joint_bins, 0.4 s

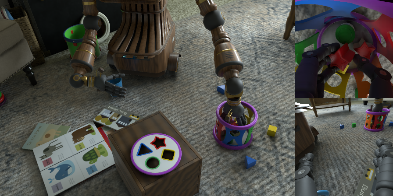R joints 7 -3 59 66 -102 -29, 360 -1 181, -36 90 -24, 93 37 0, 126, tips 0 -75 145, 23 74 147, 0 74 147, -23 74 147. L joints 9 32 51 30 -60 52, 447 579 72, 8 12 -99, -33 -93 -14, 36, tips 0 27 144, 23 -17 147, 0 -27 147, -23 -6 144. Torso joints 238. Camera 1369 489 1070, -70 -25 -67, -27 96 -8

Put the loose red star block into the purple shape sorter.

128 128 128 128 128 128 255 128 128 128 128 128 128 128 128 128 128 128 128 128 128 128 128 128 128 177 128 142 127 128 111 127 128 117 128 128 107 128 128
